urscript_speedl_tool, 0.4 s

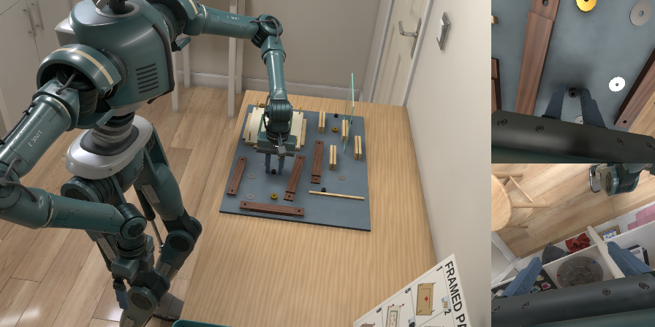R -221 987 789, 0 100 -1, 34 1 94, 110. L 122 980 1233, -1 100 0, -99 -1 14, 27. Base. Camera 1003, 2 61 79, 100 -4 0

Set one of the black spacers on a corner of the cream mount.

speedl(in_tool([0.000, 0.000, 0.000, 0.00, 0.00, 0.00]), a=5) # right
rq_move(0) # right
speedl(in_tool([0.000, 0.001, 0.001, 0.02, 0.00, 0.00]), a=5) # left
rq_move(255) # left
set_base([0.000, 0.000, 0.000])
